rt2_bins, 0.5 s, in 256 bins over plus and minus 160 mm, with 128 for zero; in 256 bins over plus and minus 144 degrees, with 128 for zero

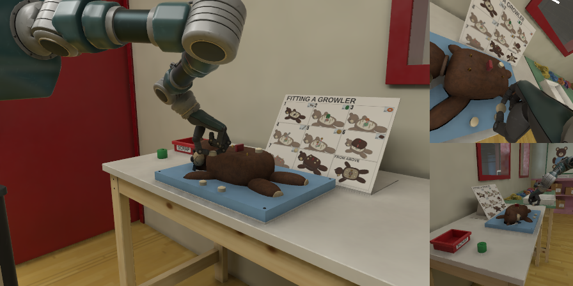R 362 -343 88, -3 -4 -100, 63 -77 1, 8, tips 17 31 106, 18 62 108, 6 45 63, -10 43 56, -22 42 51. Base. Camera -402 -799 308, 84 50 -20, 50 -86 -2

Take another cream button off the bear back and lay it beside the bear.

0 116 126 69 127 128 128 255 128 128 128 128 129 129 128 128 128 128 128 128 128 128 128 128 128 128
